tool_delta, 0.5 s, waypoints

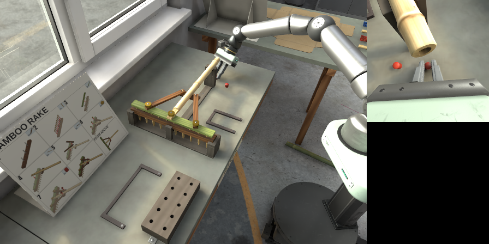R 165 857 1150, -45 80 -39, -66 0 76, 16. Camera 878, 0 72 69, 100 0 0

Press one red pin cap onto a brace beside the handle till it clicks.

R504497478500500500484
